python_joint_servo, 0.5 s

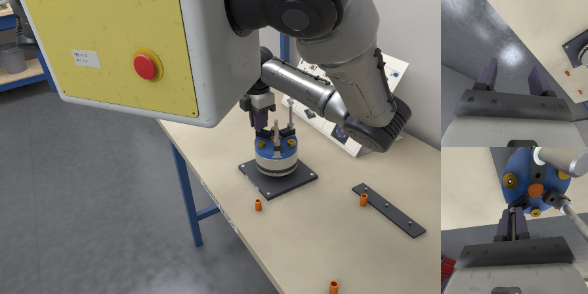R joints 32 18 -68 110 37 -103 110, 352 -19 168, 0 0 -100, -59 -81 0, 10. L joints 44 60 -74 128 58 -84 65, 349 262 229, 0 0 -100, -1 -100 0, 60. Torso joints 597. Base. Camera -427 -365 698, 70 43 -58, 45 -88 -11
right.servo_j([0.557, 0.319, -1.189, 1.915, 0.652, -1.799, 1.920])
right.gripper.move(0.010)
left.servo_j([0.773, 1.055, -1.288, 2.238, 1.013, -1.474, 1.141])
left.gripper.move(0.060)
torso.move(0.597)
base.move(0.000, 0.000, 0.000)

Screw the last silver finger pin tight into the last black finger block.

right.servo_j([0.559, 0.319, -1.179, 1.917, 0.654, -1.806, 1.927])
right.gripper.move(0.020)
left.servo_j([0.775, 1.054, -1.287, 2.239, 1.015, -1.475, 1.142])
